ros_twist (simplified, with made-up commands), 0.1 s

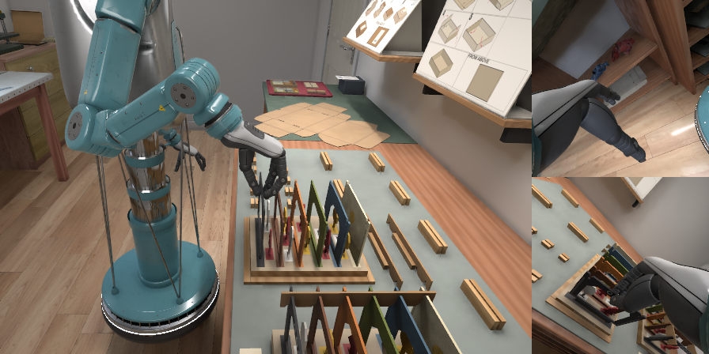R 269 -560 990, 6 -5 -100, 98 -19 7, 0, tips 15 38 124, 21 53 126, 4 54 125. L 144 310 581, -1 0 -100, -100 0 1, 96, tips 15 12 123, 21 -106 124, 4 -106 125. Base. Camera 137 -1080 1317, 22 84 -49, 97 -22 5

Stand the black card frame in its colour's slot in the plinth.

right_twist: {linear: {x: 0.003, y: 0.012, z: -0.012}, angular: {x: 0.00, y: 0.00, z: 0.00}}
right_gripper: {position: 0.000}
right_thumb: {thumb_x: 0.000, thumb_y: 0.000, thumb_z: 0.000}
right_index: {index_x: 0.000, index_y: 0.000, index_z: 0.000}
right_middle: {middle_x: 0.000, middle_y: 0.000, middle_z: 0.000}
left_twist: {linear: {x: 0.000, y: 0.000, z: 0.000}, angular: {x: 0.00, y: 0.00, z: 0.00}}
left_gripper: {position: 0.096}
left_thumb: {thumb_x: 0.000, thumb_y: 0.000, thumb_z: 0.000}
left_index: {index_x: 0.000, index_y: 0.000, index_z: 0.000}
left_middle: {middle_x: 0.000, middle_y: 0.000, middle_z: 0.000}
cmd_vel: {linear: {x: 0.000, y: 0.000}, angular: {z: 0.00}}
